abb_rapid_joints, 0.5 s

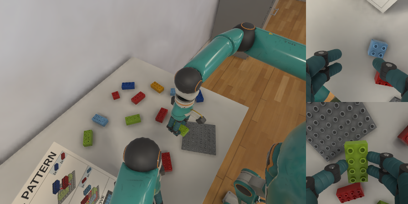R joints 121 35 -73 98 94 -90 4, 450 55 69, 0 3 -100, 6 100 3, 25, tips 0 -21 144, 12 21 146, -12 21 146. L joints 86 93 -45 130 -79 93 26, 395 285 76, -3 2 -100, 82 -57 -3, 46, tips 0 32 145, 12 -30 147, -12 -30 147. Torso joints 329. Base. Camera 292 353 640, 43 -44 -79, -76 -65 -5
T_ROB_R: MoveAbsJ [121.2,34.7,-73.3,98.2,93.6,-90.0,3.5], vmax, fine, tool0;
T_ROB_R: g_MoveTo 25.5;
T_ROB_R: Set_thumb [0.0,-21.3,144.5];
T_ROB_R: Set_index [11.5,21.2,146.1];
T_ROB_R: Set_middle [-11.5,21.3,146.1];
T_ROB_L: MoveAbsJ [86.0,93.4,-44.7,130.5,-79.4,92.9,26.4], vmax, fine, tool0;
T_ROB_L: g_MoveTo 45.6;
T_ROB_L: Set_thumb [0.0,32.2,145.2];
T_ROB_L: Set_index [11.5,-30.5,146.6];
T_ROB_L: Set_middle [-11.5,-30.5,146.6];
Set_torso [329.4];
Set_base [0.0,0.0,0.0];

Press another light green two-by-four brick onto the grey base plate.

T_ROB_R: MoveAbsJ [115.7,46.7,-72.5,119.6,93.7,-89.2,-19.7], vmax, fine, tool0;
T_ROB_R: g_MoveTo 10.7;
T_ROB_R: Set_thumb [0.0,2.2,133.7];
T_ROB_R: Set_index [11.5,2.8,139.8];
T_ROB_R: Set_middle [-11.5,2.8,139.8];
T_ROB_L: MoveAbsJ [98.6,68.1,-52.1,105.9,-88.7,102.6,25.4], vmax, fine, tool0;
T_ROB_L: g_MoveTo 45.7;
T_ROB_L: Set_thumb [0.0,32.0,144.9];
T_ROB_L: Set_index [11.5,-30.8,146.6];
T_ROB_L: Set_middle [-11.5,-30.8,146.6];
